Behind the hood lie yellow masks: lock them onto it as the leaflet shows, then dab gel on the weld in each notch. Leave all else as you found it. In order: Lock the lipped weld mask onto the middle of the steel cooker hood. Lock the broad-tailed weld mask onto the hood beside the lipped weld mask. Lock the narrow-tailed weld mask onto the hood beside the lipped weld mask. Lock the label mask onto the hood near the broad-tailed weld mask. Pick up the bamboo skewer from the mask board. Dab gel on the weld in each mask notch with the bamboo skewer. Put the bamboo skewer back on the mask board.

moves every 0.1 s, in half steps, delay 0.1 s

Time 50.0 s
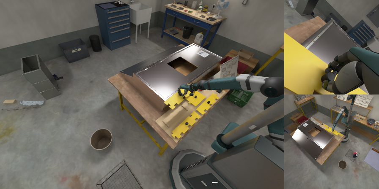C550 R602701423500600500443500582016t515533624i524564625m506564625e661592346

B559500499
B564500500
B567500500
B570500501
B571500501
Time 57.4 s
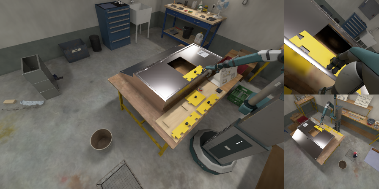C550 R686706494499600501443499582046t515516625i524577625m506577625e743594418

R561534378497496499500
R556532387497496499500
R549528401499494498500
R539524424
R525516449497498499500
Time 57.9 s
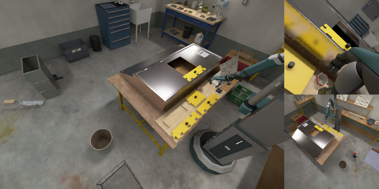C550 R701714464499600501439499579046t515516625i524577625m506578625e749585408

R511508474
R503502490
hold
R499500498
hold
hold
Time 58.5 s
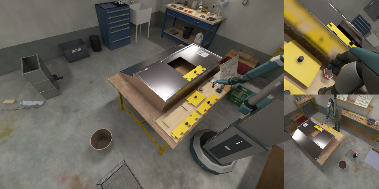C550 R705716457500600500439500579046t515516625i524577625m506578625e749584406

hold
hold
R500500500
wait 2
R500500500 B498500500
B492500500
B482500500
B472500500
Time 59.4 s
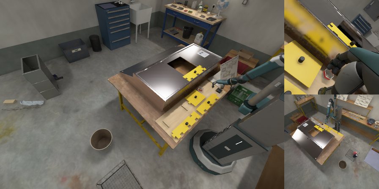C550 R703716456500600500439500579046t515516625i524577625m506578625e748584405

B464500501
B456500501
R500500500 B449500501
B442500501
B437500501
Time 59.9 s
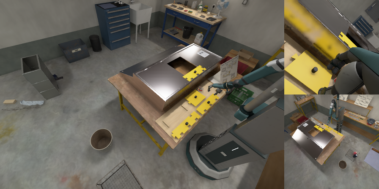C550 R685716441500600500438500579046t515516625i524577625m506578625e733584392

B434500501
B432500501
B430500501
B429500501
B431500502
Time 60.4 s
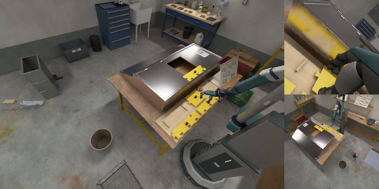C550 R657716417500600500438500579046t515516625i524577625m506578625e705584369

B434500502
B438500501
B443500501
B450500501
B457500500
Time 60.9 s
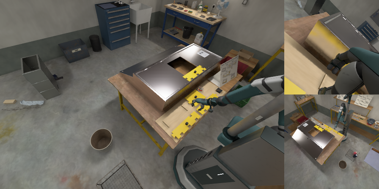C550 R631716395500600500438500578046t515516625i524577625m506578625e679584346

B466500500
B474500500
B484500500
B493500500
hold
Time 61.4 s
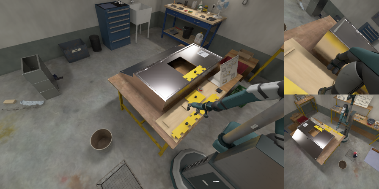C550 R620716385500600500438500578046t515516625i524577625m506578625e666584335

hold
hold
hold
R503510497i500499500
R505526491t500502500
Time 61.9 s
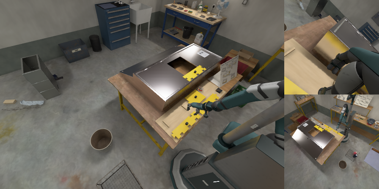C550 R620716385500600500438500578046t515516625i524577625m506578625e666584335

R505548485500498500500m500498500
R507570475m500500501
R510588472500496500500t500506499i499497500m500498500
R510598472t500501500i499500500m500499500
R508596477500498500500t500506499i499497500m500497499
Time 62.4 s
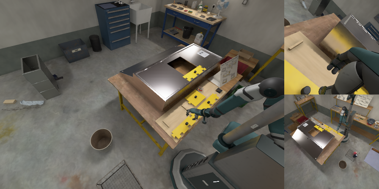C550 R622734380500600500436500577040t515520624i524575625m506576626e658593344

R505584485t500499500i500499500m500498500
R503560492m500499500
R500536496t500497500
R499516498
hold
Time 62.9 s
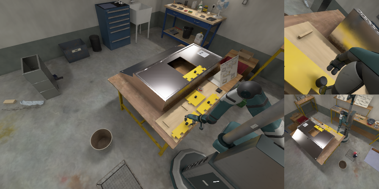C550 R623751377500600500436500577039t515520624i523574625m506574625e648609355

hold
hold
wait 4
R501514502t500503500i500499500m500499500
R503530503502500499500t501508499i500496499m500496499
R503536503t500503500i500498500m500499500
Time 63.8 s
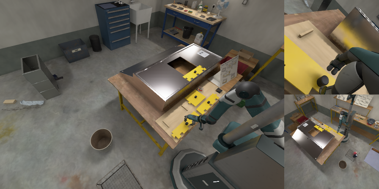C550 R623753377500600500436500577038t515521624i523574625m506574625e647611355

R501534504t501508499i500495499m500496499
R503520501t500501500i500499500m500499500
Rt500508498i500497499m500496499
R500500500t499495501i500502501m500501501
Rt499502501i500497501m500496501
Rt500506501i500491501m500490501
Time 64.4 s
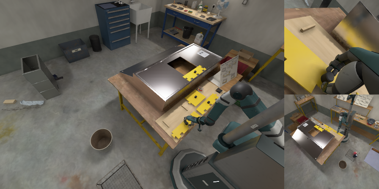C550 R624759378500600500436500577026t516529623i523569625m506570624e645618359

Rt500504500i500493500m500494500
Rt500504499i500498499m500498499
Rt501510497i499497498m500498498
Rt502517495i499494498m500494497
Ri499493498
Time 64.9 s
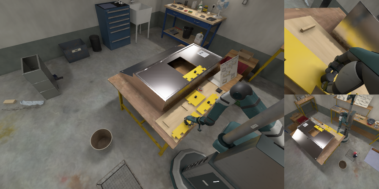C550 R624759378500600500436500577019t515531624i524565625m506564625e645618359

Rt501515495i499491497m500492497
Ri499490497
Rt501515495
Rm499492497
R500496500
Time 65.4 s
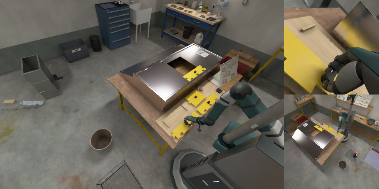C550 R624759378500600500436500577016t515533624i524564625m507564625e645618359

R500486500
R502472499
R499448498
R497422497
R496402495500498500500
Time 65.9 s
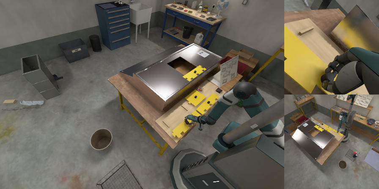C550 R624753378500600500436500577016t515533624i524564625m506563625e647612356

R495392493
R493386494500498500500
R493386494500496500500
R493388494
R491386495
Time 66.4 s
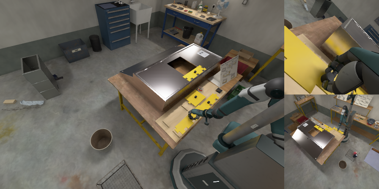C550 R622724377500600501434499575016t515533624i524564625m506563625e661587338

R485388500500498500500
R474394506499496498500
R450416525499494498500
R425440545500494500500
R411464557500494500500
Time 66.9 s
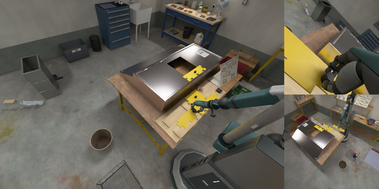C550 R616697378500600501432500573016t515533624i524564625m506563625e676576319

R408478561500494500500
R414484554
R426486547501496502500
R449490533
R469494519
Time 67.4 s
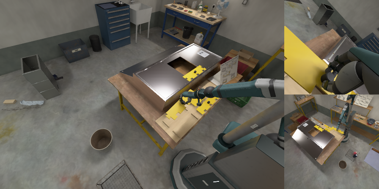C550 R594690393501600500428501570016t515533624i524564625m506563625e666581328

R486496508
hold
hold
hold
B501500500
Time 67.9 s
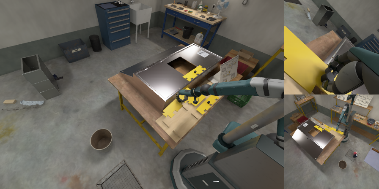C550 R590689396500600500428500569016t515533624i524564625m506563625e663583330

B505500500
B510500500
B516500500
B522500500
B527500500
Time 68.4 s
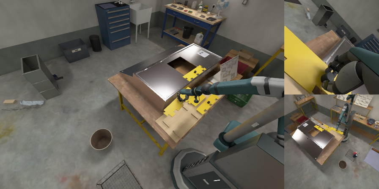C550 R592689398500600501428500569016t515533624i524564625m506563625e666583332

B532500500
Rt502516495i498491498m500494498 B537500500
B542500500
B546500500
B550500500
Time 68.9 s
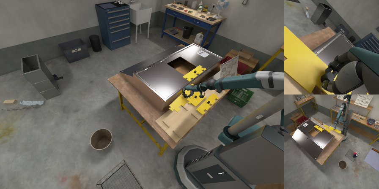C550 R606689410500600501428500569016t515533624i524564625m506563625e680583344

B555500500
B559500500
B561500499
B565500499
B568500500
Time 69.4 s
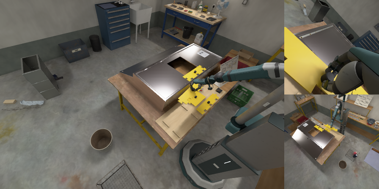C550 R629689430500600500428500569016t515533624i524564625m506564625e703583363

B570500500
B572500500
B573500500
B574500500
B575500499
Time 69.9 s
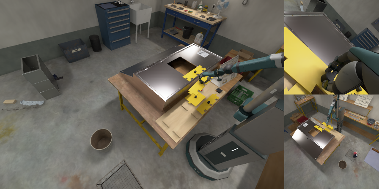C550 R658689454500600500428500569016t515533624i524564625m506564625e731583388

B575500499
B575500500
B575500500
B574500500
B572500500
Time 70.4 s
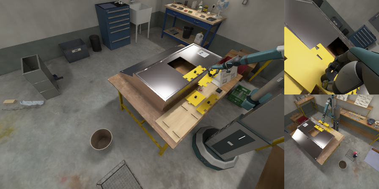C550 R689689481500600500428500569016t515533624i524564625m506564625e762583415

B571500500
B568500499
B566500499
B563500500
B559500500
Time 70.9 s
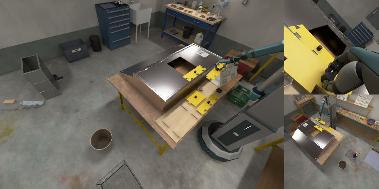C550 R717689506500600500428500570016t515533624i524564625m506564625e791583439

B556500500
B552500500
B548500500
B544500500
Rt501515495i498490497 B539500500
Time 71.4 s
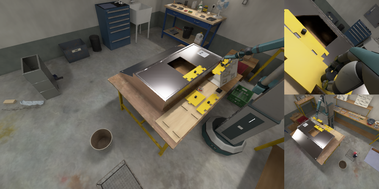C550 R740689525500600500428500570016t515533624i524564625m506564625e813583458

B533500500
B528500500
B523500500
B518500500
B513500500
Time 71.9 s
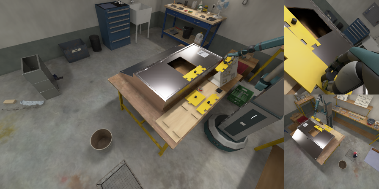C550 R753689536500600500428500570016t515533624i523564625m506564625e826583469

B507500500
hold
hold
R496504510
R490510528500502500500
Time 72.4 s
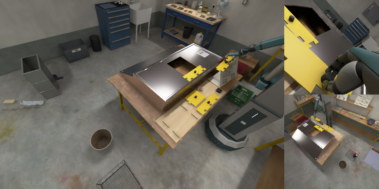C550 R755689538500600500428500570016t515533624i523564625m506564625e829583472

R480520553500504500500
R470528577503506501500
R464536594503506501500
R462540604503506501500
R461540606503506501500
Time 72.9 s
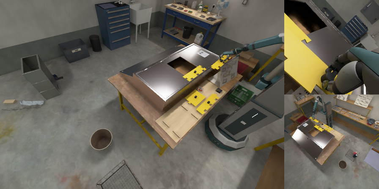C550 R749696554500600501431499572016t515533624i523564625m506564625e821592483

R463542606503506501500
R468546593503504501500
R474548575503504501500
R485542543
R495532515t500515495
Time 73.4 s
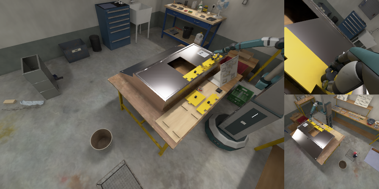C550 R739708579501600501434499575016t515533624i523564625m506564625e811614499

R501516502
R502504499
hold
hold
hold
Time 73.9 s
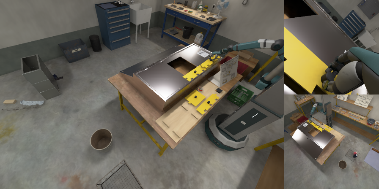C550 R738713581500600502434498575016t514533624i523564625m506564625e810618501

hold
hold
R503498501
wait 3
R502506499501502502500
R506514498
R507516495501502502500
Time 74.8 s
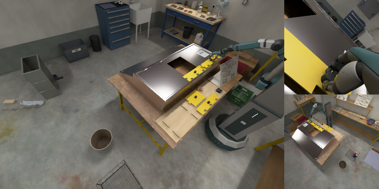C550 R739713581500600503435498576016t514533624i523564625m506564625e810618501

R508512493499502503500
R508506493
R506502493
R503506497500500500500
R499508498
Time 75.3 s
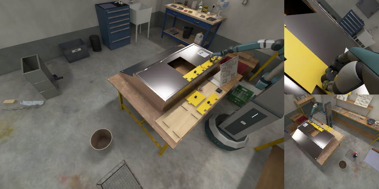C550 R740716579498600502436497577016t514533624i523564625m506564625e810617501

hold
R499506498
R497506497
R496506495
R496506495499498498500
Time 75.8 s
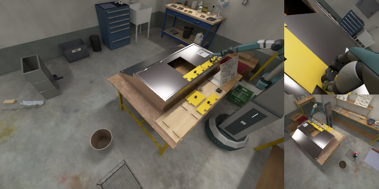C550 R740717579498600502436497577016t514533624i523564625m506564625e810618501

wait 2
R499502498
Rt502515495
hold
Rt502512496i499493497m500495498
Rt501504499i500498499m500498499
Rt500499500i500501500m500501500
Rt500497500i500503500m500503500
Rt500496500i500504500m500504500
hold
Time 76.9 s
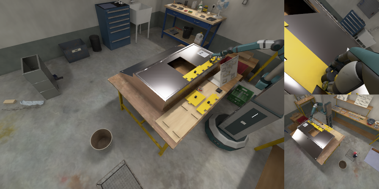C550 R740717579499600502435498576020t514531624i523566625m506566625e810618501

Ri500501500m500502500
Rt500497500
R500498500t501495500i500502500m500502500
R500488500
R502474499t501493500i500505500m500505500
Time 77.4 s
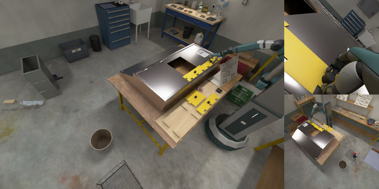C550 R739717579499600502435498576029t514525624i523570625m506570625e810618501

R513450495
R525432488500502500500t500495500i500504500m500505500
R549426476498504501500t500497501
R572430465497506499500t500497501i500503500m500503500
R587438459497508499500
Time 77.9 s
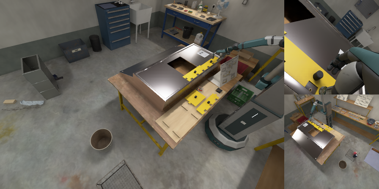C550 R747702575499600502437497578042t515518624i523575625m506576625e815607496

R594446454497508497500
R601462451497510497500
R610478447497512499500
R617494447497512499500
R618502444497514499500
